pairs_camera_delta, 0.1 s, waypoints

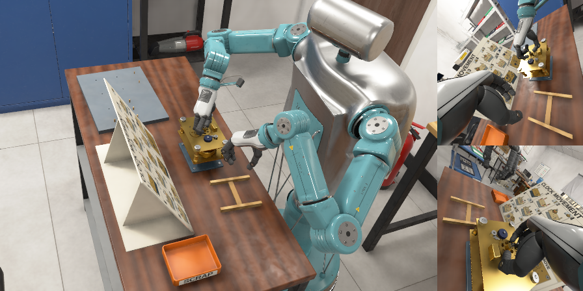R -48 -45 1411, -9 79 60, -37 54 -76, 13, tips 17 27 106, 18 66 108, 7 44 74. L 62 46 1229, -12 73 68, 91 34 -21, 36, tips 15 -21 124, 24 -72 125, 6 -72 125. Base. Camera 1892, 12 -72 -68

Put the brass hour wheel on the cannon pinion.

R: position x=-5 y=-62 z=-7 rotation rx=+0.7 ry=-0.1 rz=+0.3 grip=+20 thumb thumb_x=-3 thumb_y=-15 thumb_z=+5 index index_x=-2 index_y=+14 index_z=+5 middle middle_x=+0 middle_y=+0 middle_z=+0 | L: position x=+0 y=+0 z=+0 grip=-1 thumb thumb_x=+0 thumb_y=+0 thumb_z=+0 index index_x=+0 index_y=+0 index_z=+0 middle middle_x=+0 middle_y=+0 middle_z=+0 | base forward=+0 left=+0 turn_left=+0.0
